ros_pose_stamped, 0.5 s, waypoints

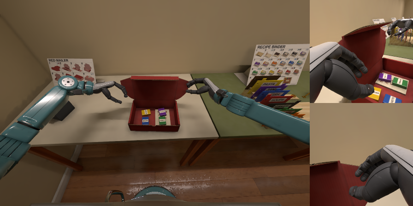R 565 -174 208, 34 81 -47, 94 -27 22, 23, tips 15 28 125, 21 66 125, 4 66 126. L 526 166 172, -24 -66 -71, -77 57 -27, 26, tips 15 -26 125, 21 -67 126, 4 -68 125. Base. Head 0 48. Camera 138 0 566, 67 0 -74, 0 -100 0
right_pose: {position: {x: 0.5649, y: -0.1740, z: 0.2075}, orientation: {x: -0.650, y: -0.561, z: -0.458, w: 0.229}}
right_gripper: {position: 0.0226}
right_thumb: {thumb_x: 0.0149, thumb_y: 0.0284, thumb_z: 0.1247}
right_index: {index_x: 0.0213, index_y: 0.0658, index_z: 0.1253}
right_middle: {middle_x: 0.0045, middle_y: 0.0662, middle_z: 0.1258}
left_pose: {position: {x: 0.5263, y: 0.1657, z: 0.1724}, orientation: {x: 0.371, y: -0.846, z: 0.276, w: 0.266}}
left_gripper: {position: 0.0262}
left_thumb: {thumb_x: 0.0150, thumb_y: -0.0262, thumb_z: 0.1247}
left_index: {index_x: 0.0214, index_y: -0.0670, index_z: 0.1257}
left_middle: {middle_x: 0.0043, middle_y: -0.0680, middle_z: 0.1250}
base: {forward: 0.0000, left: 0.0000, turn_left: 0.000}
head: {pan: -0.001, tilt: 0.837}

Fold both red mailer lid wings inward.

right_pose: {position: {x: 0.6071, y: -0.2175, z: 0.1970}, orientation: {x: -0.616, y: -0.525, z: -0.448, w: 0.378}}
right_thumb: {thumb_x: 0.0149, thumb_y: 0.0283, thumb_z: 0.1247}
right_index: {index_x: 0.0213, index_y: 0.0659, index_z: 0.1253}
right_middle: {middle_x: 0.0044, middle_y: 0.0663, middle_z: 0.1258}
left_pose: {position: {x: 0.5495, y: 0.1819, z: 0.1902}, orientation: {x: 0.476, y: -0.729, z: 0.360, w: 0.336}}
left_thumb: {thumb_x: 0.0155, thumb_y: -0.0262, thumb_z: 0.1238}
left_index: {index_x: 0.0214, index_y: -0.0669, index_z: 0.1258}
left_middle: {middle_x: 0.0043, middle_y: -0.0687, middle_z: 0.1257}
base: {forward: 0.0002, left: 0.0001, turn_left: 0.000}
head: {pan: -0.003, tilt: 0.839}
